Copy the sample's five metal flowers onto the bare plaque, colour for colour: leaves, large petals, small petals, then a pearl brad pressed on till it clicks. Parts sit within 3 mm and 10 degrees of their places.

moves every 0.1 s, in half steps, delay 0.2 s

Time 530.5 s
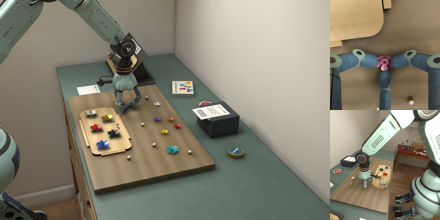C530 R462686581500600500531500595019t500481632i515510632m486508631e409561549

Rt500503498i496496497m502499499
Rt500504498i495496497
hold
hold
R500480500m503498499
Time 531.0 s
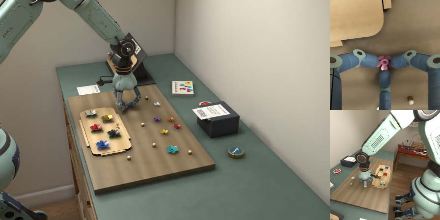C530 R462686581500600500531500595019t500481632i515510632m487508631e409561549

R496454498500502500500
R482434490500504500500t500504497i495495496
R464430479500508500500
R437452463500508500500t500505497i494495496
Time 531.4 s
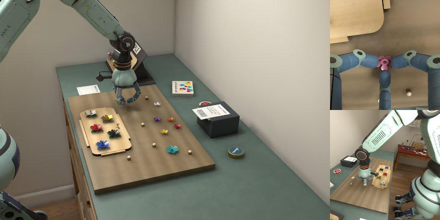C530 R461677580500600500533500595019t500481632i515510632m487508632e404556547

R417482448500508502500i494494495m504498497
R409498442500508502500
R413504444500506500500
R429508456498504500500t500506497m504498498
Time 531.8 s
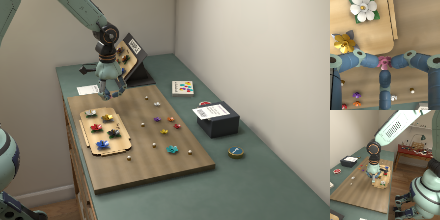C530 R444671570500600500538499592019t500481632i515509632m487508631e391545539

R451512471498502502500
R476510485
R494504496
hold
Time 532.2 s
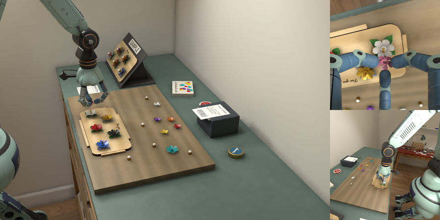C530 R433673563500600500540500592019t500481632i515510632m487508632e385542535

R500500500
R500502500
R502512500
R502522500
R500520498
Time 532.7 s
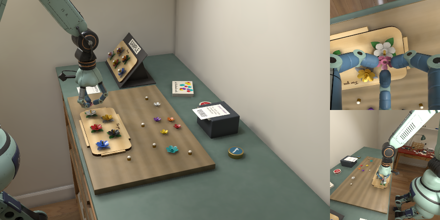C530 R433674563500600500540500592019t500481632i515510632m487508632e386542536

R500516500
R500514500
R500512500
R500508500
